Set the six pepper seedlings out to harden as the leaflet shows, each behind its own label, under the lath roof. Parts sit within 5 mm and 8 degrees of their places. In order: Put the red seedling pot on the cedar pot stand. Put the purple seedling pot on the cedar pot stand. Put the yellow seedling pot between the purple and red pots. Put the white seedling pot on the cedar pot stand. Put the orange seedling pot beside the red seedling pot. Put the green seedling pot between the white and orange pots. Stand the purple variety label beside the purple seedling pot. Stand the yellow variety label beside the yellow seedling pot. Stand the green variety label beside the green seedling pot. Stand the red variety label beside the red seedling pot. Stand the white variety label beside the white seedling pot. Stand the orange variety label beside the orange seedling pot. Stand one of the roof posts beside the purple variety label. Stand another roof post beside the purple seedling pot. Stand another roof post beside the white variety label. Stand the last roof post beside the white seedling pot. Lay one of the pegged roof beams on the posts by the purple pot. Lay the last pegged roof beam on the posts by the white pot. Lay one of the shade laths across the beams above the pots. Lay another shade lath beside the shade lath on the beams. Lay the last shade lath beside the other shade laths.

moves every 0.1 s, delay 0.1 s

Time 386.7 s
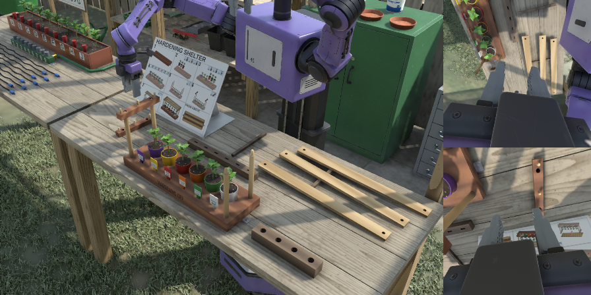C535 R414701623500600500429500571046e442632701 L512610580500600500590500543036e577594544

R490560533500502500500
R493554522e499522510
R496542512e498518503
R498531505500501501500
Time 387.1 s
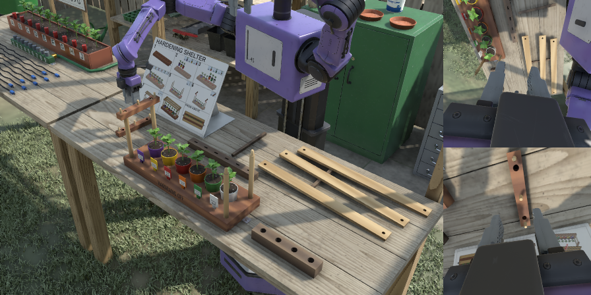C535 R409721635500600500431500572046e442640708 L511610581500600500590500543036e577594544

R499517502
R500508501
hold
hold
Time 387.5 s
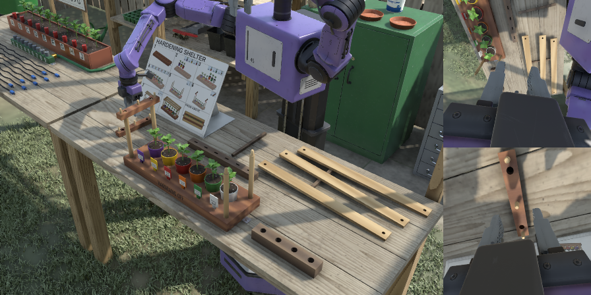C535 R409730637500600500431500573046e441644708 L512610580500600500590500543036e577594544

hold
R500512499
R499524499
R499537500
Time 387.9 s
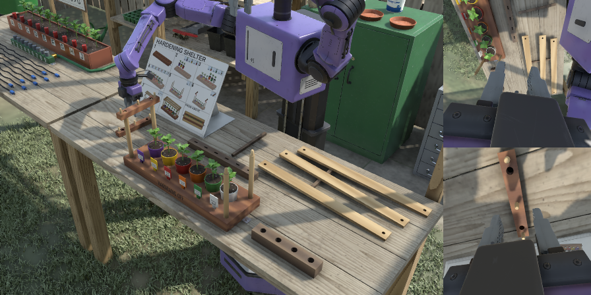C535 R409731637499600500431500573046e441644708 L512610580500600500590500543036e577594544

R499541500
R500537500
R501528500e497513493
R500517500500500500500
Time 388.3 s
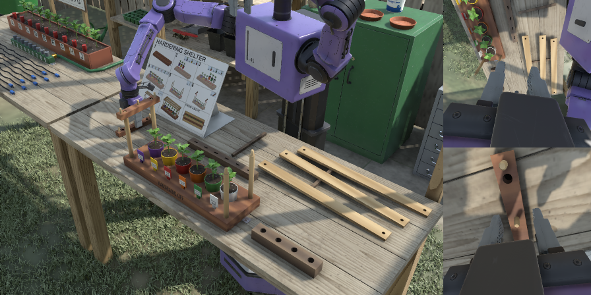C535 R409744637500600500431500573046e440648704 L511610580500600500590500543036e577594544

R500509500
hold
R500501500
hold
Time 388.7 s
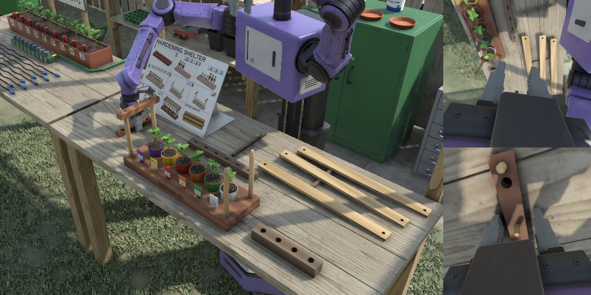C535 R408747637500600500431500573046e439650703 L512610580500600500590500543036e577594544

R501500500500500500473
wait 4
R500500500500500500492
hold
hold
R500491500
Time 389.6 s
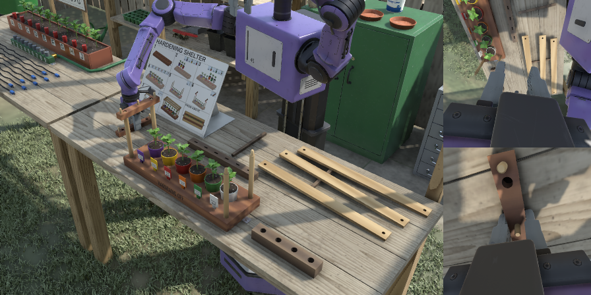C535 R409747637500600500431500573025e439650703 L512610580500600500590500543036e577594544

R500481500
R500469500
R500461500
R500448500e506483514
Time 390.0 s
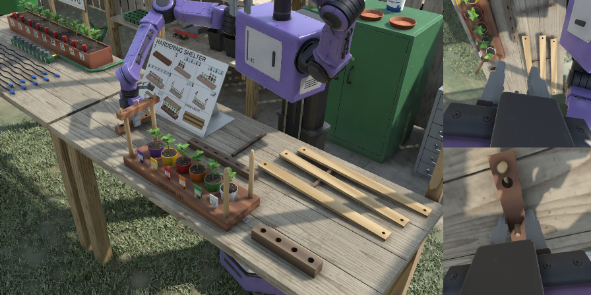C535 R409741637500600500431500573025e440648704 L511610580500600500590500543036e577594544

R500436499e508481517
R500427499
R501423500
R501421500
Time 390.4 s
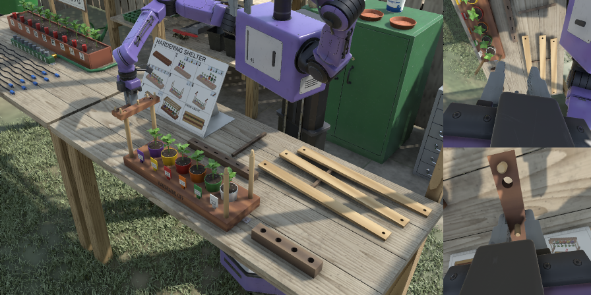C535 R408721637500600500432500573025e442642709 L512610580500600500590500543036e577594544

R501421500e508476505
R500423500
R500426500
R500434500
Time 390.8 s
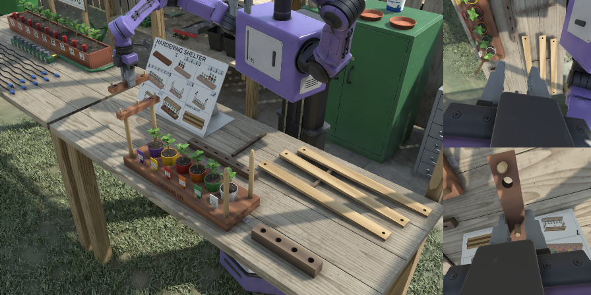C535 R409695637500600500432500573025e445634712 L512610580500600500590500543036e577594544

R500444500
R500458500
R500470500e502491496
R500483499
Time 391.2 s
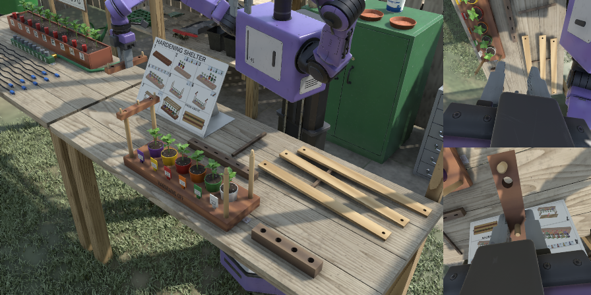C535 R409677637500600500432500573025e447626711 L512610580500600500590500543036e577594544

hold
R500498500
hold
hold
B499500499
